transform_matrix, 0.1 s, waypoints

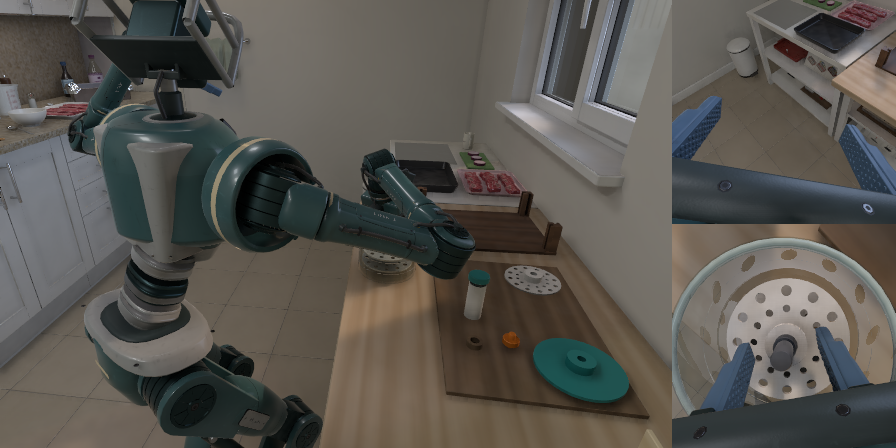R 476 -167 106, 30 1 -95, 2 -100 0, 58. L 339 386 443, 88 2 -47, -16 -93 -33, 110. Base. Camera -329 -717 590, 67 61 -43, 68 -74 1
right matrix: 0.954 0.023 0.298 0.476 0.021 -1.000 0.009 -0.167 0.298 -0.003 -0.954 0.106; gripper: 0.058
left matrix: 0.446 -0.161 0.880 0.339 -0.367 -0.930 0.016 0.386 0.816 -0.330 -0.474 0.443; gripper: 0.110
base: 0.000 0.000 0.000

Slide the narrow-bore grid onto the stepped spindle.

right matrix: 0.954 0.022 0.298 0.486 0.021 -1.000 0.009 -0.182 0.298 -0.003 -0.954 0.166; gripper: 0.066
left matrix: 0.446 -0.161 0.880 0.338 -0.367 -0.930 0.016 0.386 0.816 -0.330 -0.474 0.443
